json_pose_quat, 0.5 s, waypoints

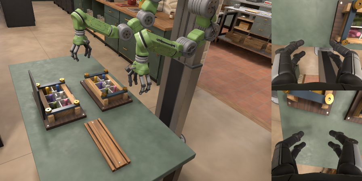R 549 -295 154, 1 0 -100, 97 23 1, 69, tips 18 -43 147, 18 42 147, -18 42 146, -18 -42 147. L 440 199 167, 0 0 -100, 3 -100 0, 69, tips 18 43 147, 18 -43 146, -18 -42 146, -18 42 147. Base. Camera 964 850 697, -51 -66 -55, -82 57 9
{"right": {"position": [0.549, -0.295, 0.154], "rotation": [0.001, 0.622, 0.783, 0.003], "gripper": 0.069, "thumb": [0.018, -0.043, 0.147], "index": [0.018, 0.042, 0.147], "middle": [-0.018, 0.042, 0.146], "ring": [-0.018, -0.042, 0.147]}, "left": {"position": [0.440, 0.199, 0.167], "rotation": [0.001, -1.000, -0.016, -0.001], "gripper": 0.069, "thumb": [0.018, 0.043, 0.147], "index": [0.018, -0.043, 0.146], "middle": [-0.018, -0.042, 0.146], "ring": [-0.018, 0.042, 0.147]}, "base": [0.000, 0.000, 0.000]}

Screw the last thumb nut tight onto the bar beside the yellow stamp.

{"right": {"position": [0.538, -0.340, 0.164], "rotation": [-0.001, 0.662, 0.750, 0.000], "index": [0.018, 0.043, 0.146], "middle": [-0.018, 0.043, 0.146], "ring": [-0.018, -0.043, 0.147]}, "left": {"position": [0.440, 0.198, 0.167], "gripper": 0.070, "middle": [-0.018, -0.043, 0.146], "ring": [-0.018, 0.043, 0.147]}}
